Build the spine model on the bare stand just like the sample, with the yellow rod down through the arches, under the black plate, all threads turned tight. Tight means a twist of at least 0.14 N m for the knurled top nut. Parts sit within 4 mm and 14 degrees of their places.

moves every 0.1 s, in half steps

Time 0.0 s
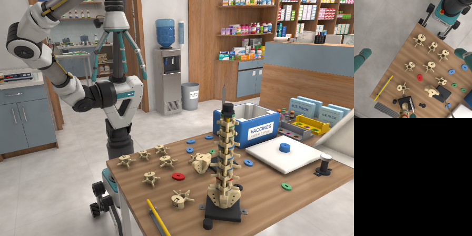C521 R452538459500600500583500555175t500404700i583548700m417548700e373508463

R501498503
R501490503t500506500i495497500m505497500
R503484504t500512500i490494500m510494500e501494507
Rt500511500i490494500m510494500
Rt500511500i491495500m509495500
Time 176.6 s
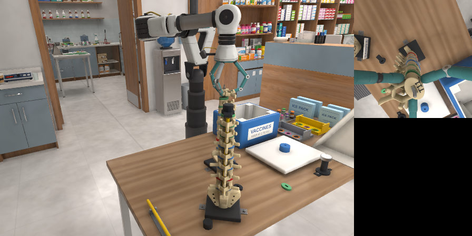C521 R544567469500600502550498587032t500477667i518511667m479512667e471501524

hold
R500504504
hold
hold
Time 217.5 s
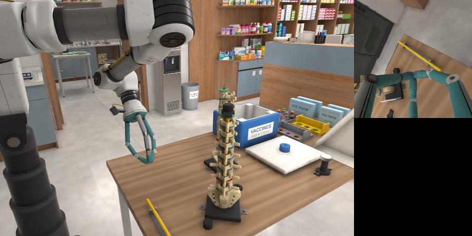C521 R477596416530577443467564569000t500496700i506504700m494504700e497495391

R532370567524504505500i497498500
R534370567526504506500t500505498i494497497m506497497
R530384561524504505500i493496497
R520422541m506497497
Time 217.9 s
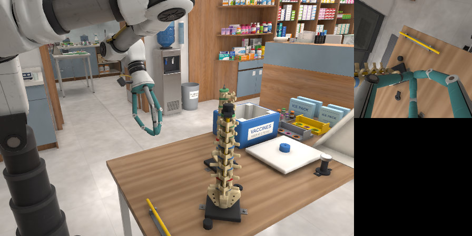C521 R482577427527585454467553578000t500496700i506504700m494504700e496482383

hold
hold
Ri494497497
hold
R496504498t500504498i495497498m505497498
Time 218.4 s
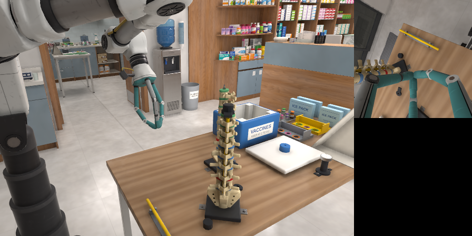C521 R483574428526586456467551579000t500496700i505504700m495504700e495479381

R491524491496500498500t500497499i501500499m499500499
R485552481492498498500t500485500i510506500m490506500
R477582474486498498500t500480500i516509500m484509500
R471604464482496496500t500484501
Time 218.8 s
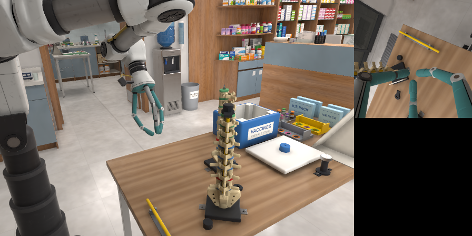C521 R482581426527584453467554577023t500481699i515509699m485509699e496484383

R468616460482496496500t500493500
R467622458482496496500t500499500e503582548
R466626455482496496500e500590547
R468626456480498495500
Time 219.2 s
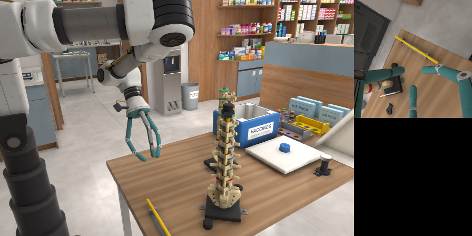C521 R478600419530578444467563570038t500475699i522513700m478513699e497497392

R469624458482498496500
R473618463485498495500
R479602474
R485580484495498497500
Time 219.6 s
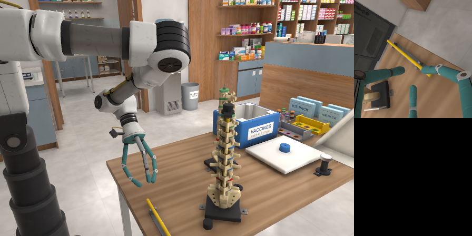C521 R474619412532571438468570564038t500475699i522513700m478513699e495512399

R493550492
hold
hold
hold
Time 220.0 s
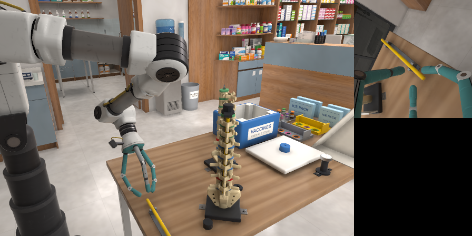C521 R473625411533570437468571563038t500475699i522513700m478513699e494517400

hold
R497500501i499499500
R498512499t500505500i496497500m504497500
R499528497
R501538498t500505500i495498500m504497500
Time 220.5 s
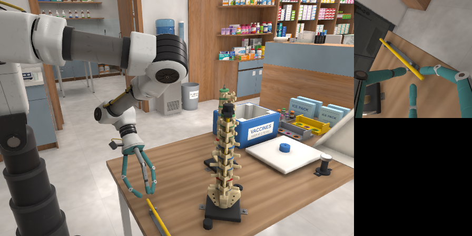C521 R473627411533571437468571563030t500479699i519510700m481511699e494519400

R500542500t500504500i495498500m504498500
R500536500t500504500i495498500m504498500
R498526499t500504500i496497500m504498500
R498516499t500504500i496497500m504498500
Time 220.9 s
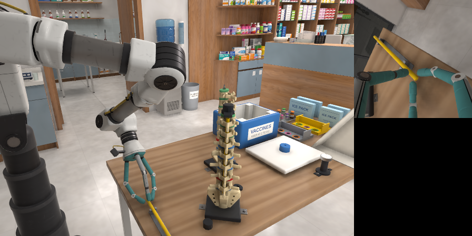C521 R473633411533570437468571563018t500485699i513508700m486508699e493523401

Rt500504500i496497500m504498500
Rt500504500i495497500m504498500
Rt500499500i495497500m504498500
Rt500502499i497498499m503498499
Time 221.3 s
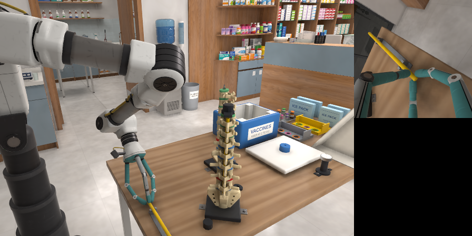C521 R474634411533571437468571563011t500487700i509505700m489506700e493524401

R497492501t500507497i492496496m508495496e503492499
R497468501t500512496i487493494m514493494e507476495
R497440501t500512496i484492493m516492493e512456488
R497410501t500509497e517438479
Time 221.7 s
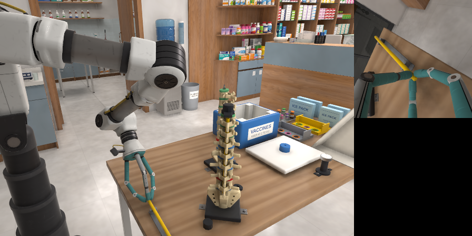C521 R474632411533571437467571563006t500492698i508504699m490505699e493521401

R497392501t500507498i484492493e518424477
R499380502500500500500i483493493m516493494
R501376507502500501500m516494494
R508372520505502503500
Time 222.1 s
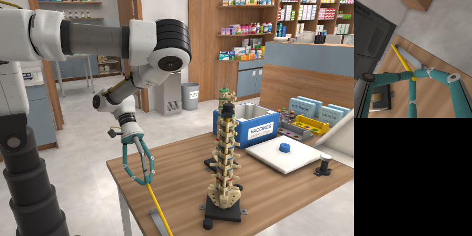C521 R474615411533571438467570563005t500493698i508503699m491504699e496508397

R517370535512502503500i483494493m517495494
R525368550518504504500
R530370561522504504500t500505498
R535370566524504505500i482495492e494404448
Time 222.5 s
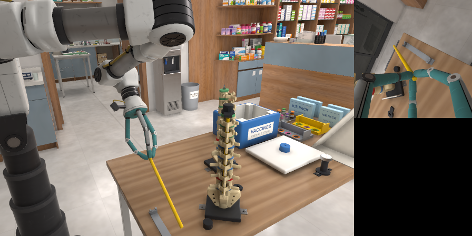C521 R477593418530578444467563570004t500493697i508503699m491504699e497493389

R536370568526504506500
R536370568526504506500i482496493m517495494
R535370570526506506500
R535372570526506506500t500504499m517496494
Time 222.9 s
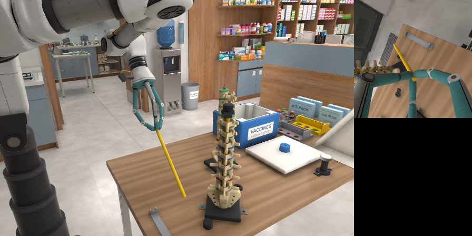C521 R483573430526586456466551579004t500494697i508504699m491504699e495479382

R535372570526506506500
R536372568526504506500m518496493e482444467
R536370568526504506500e483448472
R536370568528506507500t500503499i482496493e482452478
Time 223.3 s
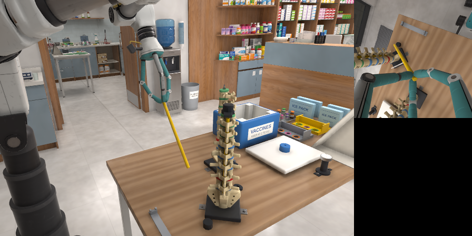C521 R489554442521592468467537587004t500493698i508504699m491505699e493470377

R536372568528506507500e484458483
R536372568527506509500
R536372568525504508500i482497493m518496493
R534372567525504508500
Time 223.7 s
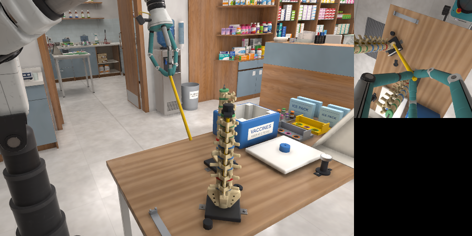C521 R495534454516597482469522592004t500493698i508504699m491505699e490464376

R536374568525506508500t500502499
R536374568528506507500e486468515
R536376568527506509500i481497493e485468522
R539374567527506509500t500502500m518497493e485470526
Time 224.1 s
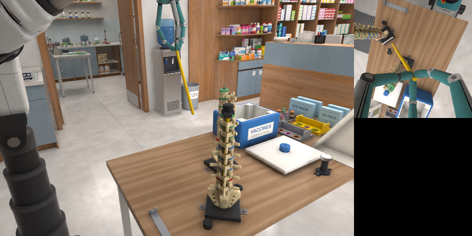C521 R501515465511599495471508595005t500493697i508504699m491505699e488458379

R543376563529506509500e487474527
R559380553531506510500
R575388538534508512500
R598406514536508513500
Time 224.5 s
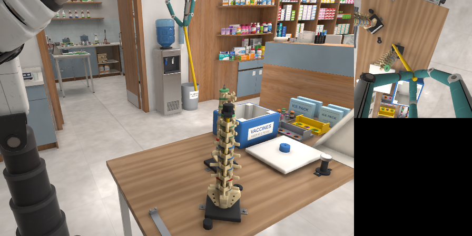C521 R509495476504599511475490596005t500493698i508504699m491505699e486455383

R616430489538508514500
R628458464536508513500e514528471
R632482446534508512500e517534464
R628502433530508512500e517540464
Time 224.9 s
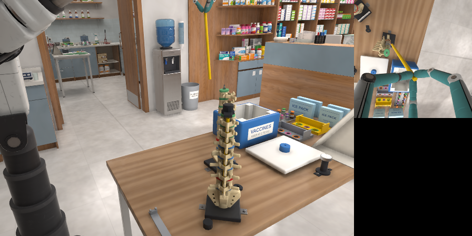C521 R529487473497595531480469593005t500493698i508504699m491505699e488458381

R618516430526506510500e517542468
R592532442521504508500t500501500e517542473
R565540458513504504500e514538476
R533532478
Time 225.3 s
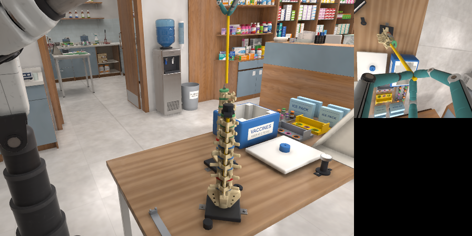C521 R546491464493590542485457589005t500493698i508504699m491505699e490464376

hold
hold
hold
R496500500
